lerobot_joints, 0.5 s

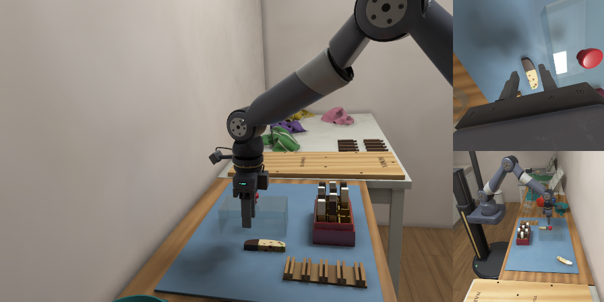R joints 11 53 68 1 57 162, 609 -100 87, 5 0 -100, 13 -99 0, 42. Torso joints 505. Base. Camera 360 604 463, 37 -89 -27, -93 -36 -8
{"j1.pos": 10.7, "j2.pos": 52.5, "j3.pos": 67.7, "j4.pos": 0.8, "j5.pos": 56.9, "j6.pos": 161.6, "grip.pos": 38, "t1.pos": 505.3, "forward.pos": 0.0, "left.pos": 0.0, "turn_left.pos": 0.0}

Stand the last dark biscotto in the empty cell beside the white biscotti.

{"j1.pos": 10.1, "j2.pos": 56.4, "j3.pos": 65.2, "j4.pos": -0.2, "j5.pos": 58.1, "j6.pos": 162.7, "grip.pos": 38, "t1.pos": 505.3, "forward.pos": -0.1, "left.pos": -0.1, "turn_left.pos": 0.0}
